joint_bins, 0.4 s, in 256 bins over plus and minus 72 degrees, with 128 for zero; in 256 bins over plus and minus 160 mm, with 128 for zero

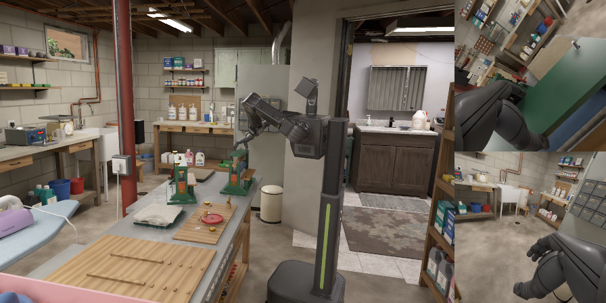R joints 88 82 -83 90 70 -50 65, 574 -505 311, 36 30 -88, 74 -67 7, 47, tips 13 10 105, 18 69 106, 4 69 106, -11 69 102, -23 71 92. L joints 121 -1 -128 102 80 -70 111, 501 -9 230, -1 17 -99, -97 -22 -3, 62, tips 12 -2 104, 17 -77 105, 3 -77 105, -10 -77 103, -23 -76 91. Torso joints 770. Base. Camera -395 1860 667, 46 -86 -20, -88 -47 2

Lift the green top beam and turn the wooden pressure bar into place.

128 128 128 128 128 128 128 148 128 128 128 128 128 128 128 128 128 128 128 128 128 128 128 128 128 128 128 128 128 128 143 128 128 128 128 128 128 128 128 128 128 128 128 128 128 128 128 128 128 128
